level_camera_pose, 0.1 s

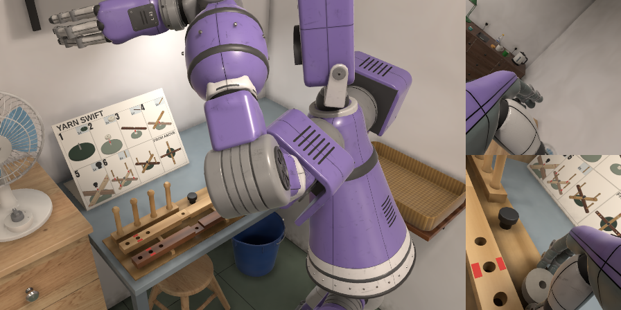R -41 990 1241, -2 99 -10, -99 0 17, 47, tips 15 15 124, 24 77 125, 6 77 125, -10 40 67. L -236 229 736, -76 20 62, 62 -6 78, 96, tips 15 12 123, 21 -106 124, 4 -106 125, -13 -107 122. Base. Camera 1014, 0 57 82, 100 0 0
R490747560498599490401500517047t500500500i500500500m500500500r500500500 L441557434424520562562494578096t500500500i500500500m500500500r500500500 B500500500

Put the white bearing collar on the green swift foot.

R490747560498599490401500517038t500505500i500494500m500494500r500500499
